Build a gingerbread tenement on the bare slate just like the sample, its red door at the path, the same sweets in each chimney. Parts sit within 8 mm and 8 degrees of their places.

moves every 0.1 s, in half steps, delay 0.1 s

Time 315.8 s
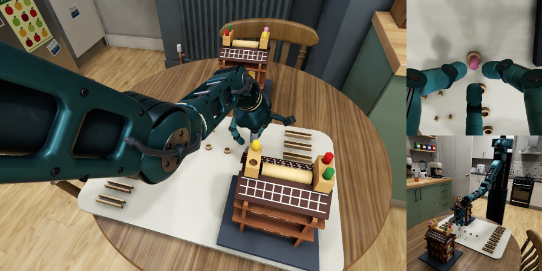C548 R527632361500600500417500445020t500482652i516509652m484509652e483550298

R500528500t500505500i496498500m504498500
R501522502t500505500m504497500
R500514500t500504500i496498500m504498500
Rt500501500i499500500m501499500
Rt500509495i489493494m512493493
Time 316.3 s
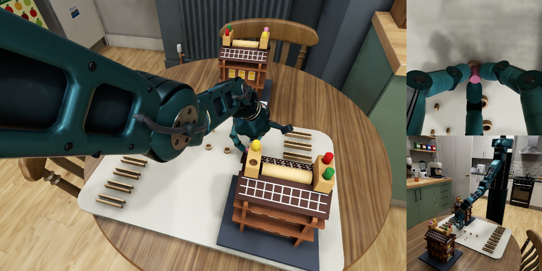C548 R527638361500600500417500445012t500487653i513508652m488507653e485547301

Rt500517490i479488486m522487485
Rt500518489i478487484m523487483
Rt500516491i480488486m521488485
hold
Rt500516491m521488485
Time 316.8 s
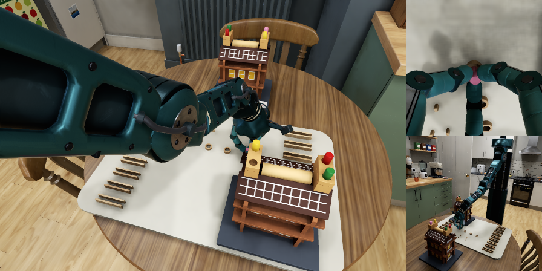C548 R527638361500600500417500445007t500489651i511506651m490506651e484547301

Ri479488486
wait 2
R500492500
R500482500
R498466501
R498450499
R495434491501498502500
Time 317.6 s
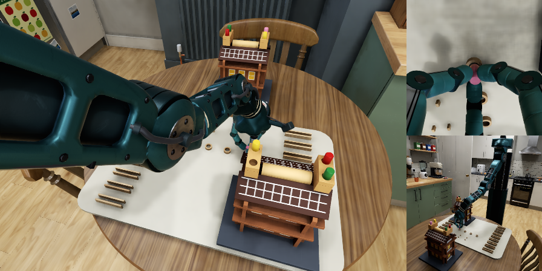C548 R527634361500600500417500445007t500489651i511506651m490506651e483550298

R492420486501496504500
R489408476499494504500
R486402467499492502500
R483398457499492502500
R483398451499492502500
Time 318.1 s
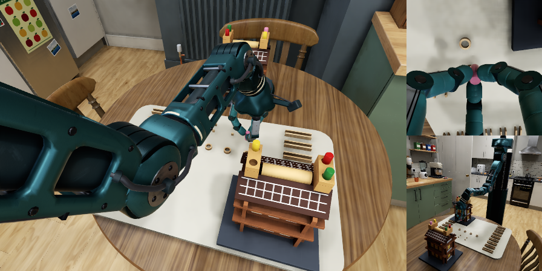C548 R524610355498600501419499441007t500489651i511506651m490506651e477558286

R485402442
R487406435496496501500
R489410428496500501500
R489416422496504499500
R490422415496508499500
